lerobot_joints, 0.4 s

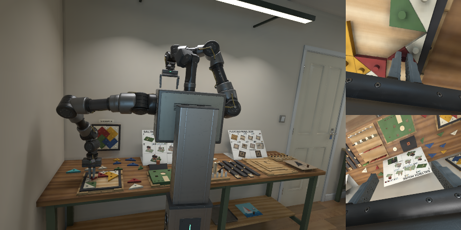R joints 162 -11 -120 82 -44 76 -162, 381 65 1452, 0 0 -100, 0 100 0, 110. L joints 60 84 -113 108 -39 -17 110, 251 548 839, 0 0 -100, -6 100 0, 10. Torso joints 862. Base. Camera -903 260 1434, 97 -18 -14, -17 -98 8
{"right_j1.pos": 162.4, "right_j2.pos": -11.0, "right_j3.pos": -119.8, "right_j4.pos": 82.4, "right_j5.pos": -43.7, "right_j6.pos": 75.6, "right_j7.pos": -162.5, "right_grip.pos": 100, "left_j1.pos": 60.3, "left_j2.pos": 83.8, "left_j3.pos": -113.2, "left_j4.pos": 107.9, "left_j5.pos": -39.3, "left_j6.pos": -17.3, "left_j7.pos": 110.3, "left_grip.pos": 9, "t1.pos": 861.9, "forward.pos": 0.0, "left.pos": 0.0, "turn_left.pos": 0.0}

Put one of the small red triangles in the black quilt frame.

{"right_j1.pos": 162.4, "right_j2.pos": -10.9, "right_j3.pos": -119.8, "right_j4.pos": 82.4, "right_j5.pos": -43.7, "right_j6.pos": 75.5, "right_j7.pos": -162.5, "right_grip.pos": 100, "left_j1.pos": 60.1, "left_j2.pos": 83.7, "left_j3.pos": -113.2, "left_j4.pos": 107.9, "left_j5.pos": -39.2, "left_j6.pos": -17.4, "left_j7.pos": 110.9, "left_grip.pos": 23, "t1.pos": 861.9, "forward.pos": 0.0, "left.pos": 0.1, "turn_left.pos": 0.0}
